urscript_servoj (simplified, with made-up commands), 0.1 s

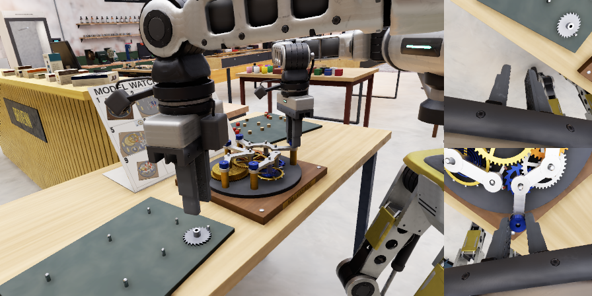R joints 87 40 -89 127 -93 90 -106, 328 -113 98, 0 0 -100, 21 -98 0, 21. L joints 109 37 -113 70 -72 86 5, 548 265 167, 0 0 -100, -40 -92 0, 22. Torso joints 424. Base. Camera 506 600 363, 1 -93 -36, -100 1 -7
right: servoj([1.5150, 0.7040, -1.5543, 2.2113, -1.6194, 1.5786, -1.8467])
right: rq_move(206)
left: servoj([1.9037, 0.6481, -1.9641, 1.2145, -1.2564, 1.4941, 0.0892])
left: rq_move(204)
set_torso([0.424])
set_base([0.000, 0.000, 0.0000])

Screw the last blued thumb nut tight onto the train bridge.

right: servoj([1.5265, 0.6998, -1.5614, 2.2125, -1.6128, 1.5756, -1.3524])
right: rq_move(255)
left: servoj([1.9057, 0.6484, -1.9637, 1.2139, -1.2555, 1.4964, 0.0885])
set_torso([0.423])
set_base([0.000, 0.000, 0.0004])
